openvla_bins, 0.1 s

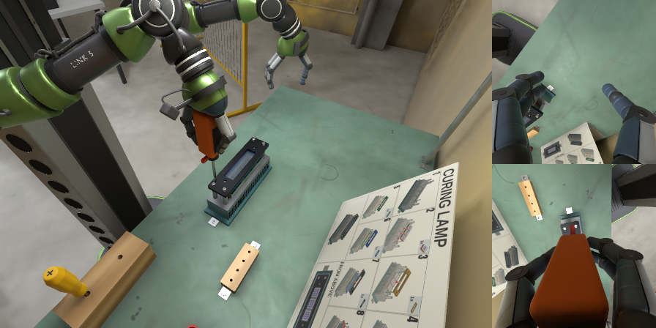R -74 -46 524, -1 67 74, -79 -46 41, 36, tips 0 -27 145, 12 26 146, -12 26 146. L 128 -259 795, -2 68 74, 99 -11 13, 87, tips 0 53 146, 12 -52 147, -12 -51 146. Base. Camera 622, 1 -67 -74

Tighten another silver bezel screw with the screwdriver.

132 130 125 128 132 131 42 128 128 128 128 128 128 128 128 128 128 128 128 128 128 128 178 128 128 128 128 128 128 128 128 128 128 128 128
